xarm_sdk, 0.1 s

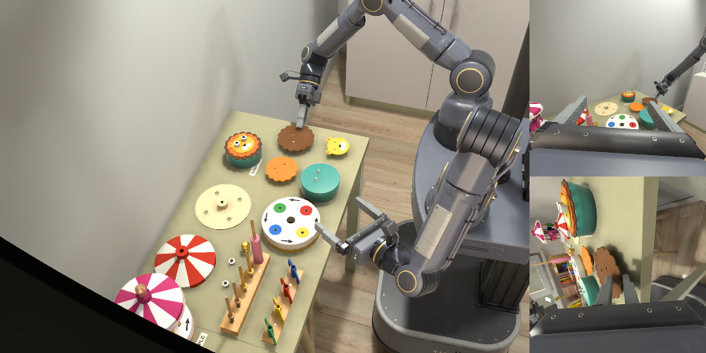R 542 -141 25, 5 81 -59, -4 -59 -81, 17. L 328 369 284, 80 -60 -7, -61 -79 -12, 110. Camera 210 1127 1336, 23 -61 -76, -96 -25 -8
right.set_servo_cartesian([541.8, -141.4, 25.0, -126.0, 0.0, -3.7])
right.set_gripper_position(134)
left.set_servo_cartesian([328.5, 369.3, 283.7, -120.7, -82.0, -96.7])
left.set_gripper_position(850)

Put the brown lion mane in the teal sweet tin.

right.set_servo_cartesian([541.5, -140.9, 34.8, -126.1, 0.0, -3.8])
right.set_gripper_position(3)
left.set_servo_cartesian([328.5, 369.1, 283.8, -120.3, -82.0, -97.1])
